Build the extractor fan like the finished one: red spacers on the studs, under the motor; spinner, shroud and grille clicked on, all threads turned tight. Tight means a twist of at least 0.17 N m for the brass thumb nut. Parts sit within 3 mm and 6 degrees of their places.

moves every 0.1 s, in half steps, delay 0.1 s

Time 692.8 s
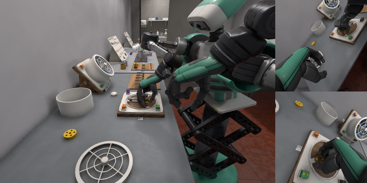C526 R507582397500600500403500523019t515530623i524565625m506564625r490542556l478542551e514522474 L528545329500600500588500452024t515473624i524433625m506434625r490459566l479461560e622534302

R497496501498398499500t500499501r500499502l500499502
R498498504498378499500e505504619
R500498504497378501500
R502498501497386501500r500500502l501500501e515514595
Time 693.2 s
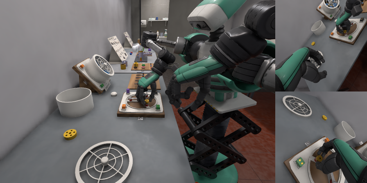C526 R506581397500600500411501455021t515529624i524565625m506564625r490541558l478541553e514521490 L528545329500600500588500452024t515473624i524433625m506434625r490459566l479461560e622534302

R501500498497394501500t500501500m501501500r500499508l501498506e516506567
R499500497497400501500i500501501m501501501l501498507e513496542
R498496499497406501500t501508498i499497499m500497499r500499504l500499504
R498496499498414499500t500503500i500498500m500498500r500500502l500500502
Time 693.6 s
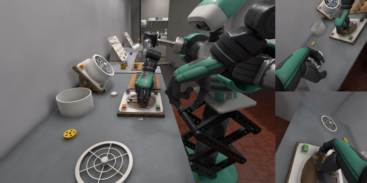C526 R507582397500600501464500407020t515530624i524565625m507565625r490540565l479539559e517522504 L528545329500600500588500452024t515473624i524433625m506434625r490459566l479461560e622534302

R500498500498442499500t500505499i499497499
R501498498498480499500t501514496i499493498m500495498r500501498l501501498
R501500498500526500500t502524490i498489496m499490495r500500497
R501500498500562500500t502525489i499489496m499489495r500500497
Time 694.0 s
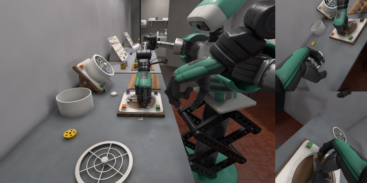C526 R507582398500600500494500400014t516533624i523562624m506563624r490541565l479539558e517527505 L528545329500600500588500452024t515473624i524433625m506434625r490459566l479461560e622534302

R501500498500584500500t502525490i498489497m500489496r500500497l500500498e499496497
R501500498500598500500m500489496r500500497l500500498e488538478
R499500497500610500500r500500497l500500498
R496500498500618500500t503522491r500500497l501501498
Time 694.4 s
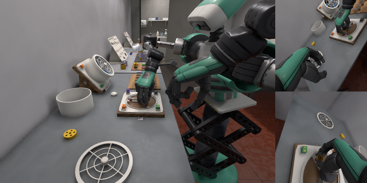C526 R507582398500600500438501421012t514535623i523561625m506562624r490540561l479540556e517526503 L528545329500600500588500452024t515473624i524433625m506434625r490459566l479461560e622534302

R496500498500624500500t503518493i499491497m500492497l500500498
R496500498502628501500t501508498i500496499m500497499r499500500l501500500
R496498498502624501500t499500500i500501500m500501500r500500502l500499502e499480381
R497498501501586503500t499500500i499502500m500502500l500500502e506472416
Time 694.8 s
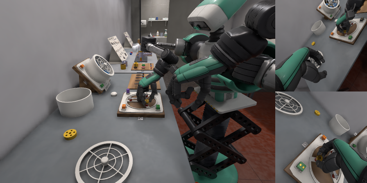C526 R507581397501600499400501496014t515533624i524561625m506562624r490540559l479540554e513527485 L528545329500600500588500452024t515473624i524433625m506434625r490459566l479461560e622534302

Rt500500499i499503500m500502500
R498500504502470501500t501500499i500503500m500503500
R499500502500414500500m500501500
R499500502500384500500
